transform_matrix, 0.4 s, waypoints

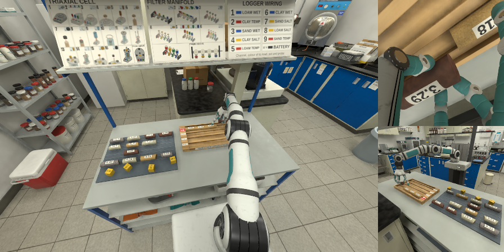R 805 -265 950, 17 0 -99, 99 -2 17, 33, tips 0 -26 146, 89 -29 145, 14 19 145, -14 19 146, -89 -29 145. Base. Camera 27 169 1664, 72 -14 -68, -18 -98 0
matrix: 0.017 0.985 0.169 0.805 1.000 -0.017 0.001 -0.265 0.004 0.169 -0.986 0.950; gripper: 0.033; thumb: 0.000 -0.026 0.146; index: 0.089 -0.029 0.145; middle: 0.014 0.019 0.145; ring: -0.014 0.019 0.146; little: -0.089 -0.029 0.145
base: 0.000 0.000 0.000

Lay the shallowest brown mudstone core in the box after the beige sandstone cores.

matrix: 0.013 0.986 0.168 0.808 1.000 -0.013 -0.001 -0.276 0.001 0.168 -0.986 0.948; gripper: 0.019; thumb: 0.000 -0.003 0.133; middle: 0.012 0.001 0.137; ring: -0.010 0.000 0.136
